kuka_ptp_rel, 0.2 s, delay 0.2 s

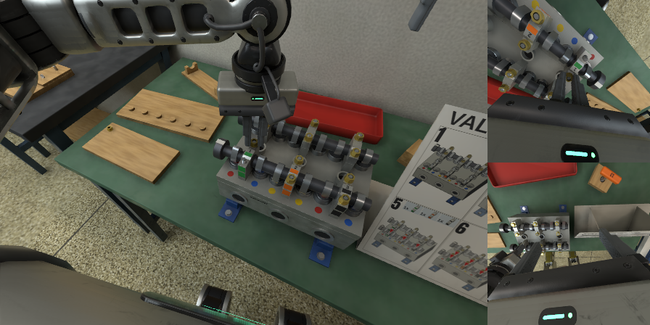R joints 128 33 -108 82 -60 98 -134, 468 -178 359, 0 0 -100, 0 -100 0, 110. L joints 89 29 -85 110 -89 94 95, 384 68 175, 0 0 -100, -24 97 0, 13. Torso joints 388. Base. Head 14 53. Camera 111 18 472, 58 15 -80, 25 -97 0

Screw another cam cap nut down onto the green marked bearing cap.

L: PTP_REL {A1 -0.32, A2 0.02, A3 0.34, A4 -0.01, A5 -0.14, A6 0.27, A7 -25.14}
L: GRIP(8.5)
